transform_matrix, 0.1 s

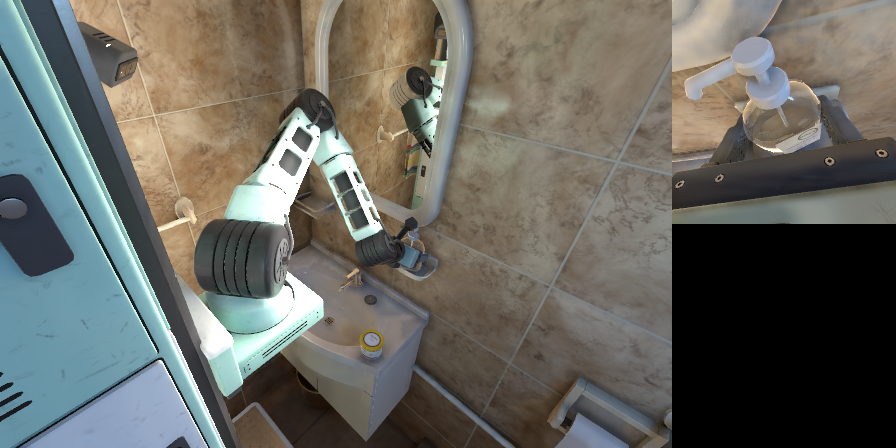R 707 -147 1059, 84 4 -54, 5 -100 0, 74. Camera 46 -500 1651, 58 58 -57, 71 -71 0
matrix: 0.543 0.050 0.839 0.707 0.028 -0.999 0.042 -0.147 0.840 0.001 -0.543 1.059; gripper: 0.074

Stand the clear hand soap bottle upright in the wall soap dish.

matrix: 0.542 0.050 0.839 0.706 0.028 -0.999 0.042 -0.148 0.840 0.001 -0.543 1.055; gripper: 0.064
